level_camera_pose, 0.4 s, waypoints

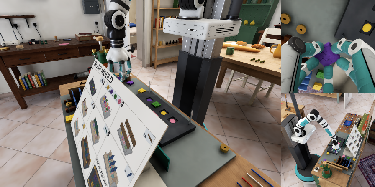R -105 295 643, -1 100 0, -9 -1 -100, 33, tips 0 -25 147, 22 -7 147, 13 20 146, -14 20 146, -23 -8 146. Base. Camera 441, 0 52 86, 100 0 0
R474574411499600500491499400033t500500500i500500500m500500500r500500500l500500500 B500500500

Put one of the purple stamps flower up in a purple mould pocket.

R493567407500600500521500402018t500510496i486504493m495488494r505488494l513504494
